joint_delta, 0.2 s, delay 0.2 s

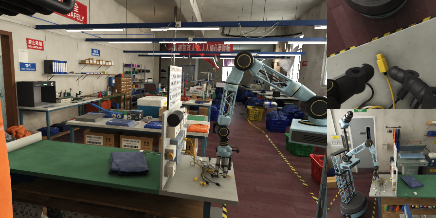R joints -15 54 1 119 -15 19 -53, 523 116 62, -17 -12 -98, 10 99 -14, 22, tips 0 -24 176, 30 121 160, 0 21 178, -30 122 159. Torso joints 708. Base. Camera 139 1655 702, 50 -85 -15, -86 -51 3

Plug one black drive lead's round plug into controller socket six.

R505500502498534499538501t500500500i500504496m500500500r500503497
